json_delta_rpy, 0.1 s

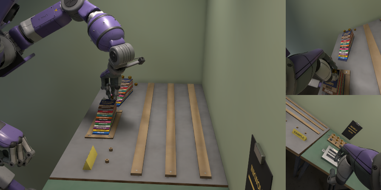R 349 -432 123, 0 0 -100, 100 0 0, 16, tips 17 25 107, 17 69 108, 6 44 74, -10 40 66. L 491 164 81, -1 2 -100, 59 -80 -2, 13, tips 15 -32 125, 24 -60 126, 6 -61 126, -10 -40 66. Base. Camera 706 -1086 558, -7 93 -35, 100 8 0

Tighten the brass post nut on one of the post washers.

{"left": {"rotation": {"roll": 0.0, "pitch": 0.0, "yaw": -0.9}, "grip": 0.00, "thumb": {"thumb_x": 0.1, "thumb_y": -2.3, "thumb_z": -0.2}, "middle": {"middle_x": 0.0, "middle_y": -0.9, "middle_z": -0.3}}}
